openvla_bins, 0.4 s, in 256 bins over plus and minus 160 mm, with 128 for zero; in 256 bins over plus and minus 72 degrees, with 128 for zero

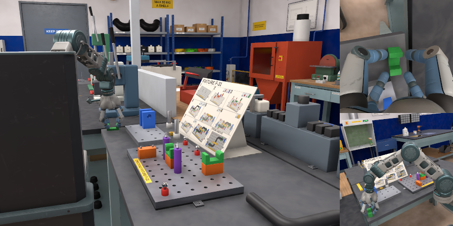R -296 50 1454, 6 91 42, 55 -38 74, 58, tips 0 -38 158, 38 0 157, 0 38 157, -38 0 157. Base. Camera 401, -1 -98 -22

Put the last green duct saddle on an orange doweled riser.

128 136 130 128 128 128 90 128 130 128 125 128 128 128 126 128 131 128 128 128 128 128
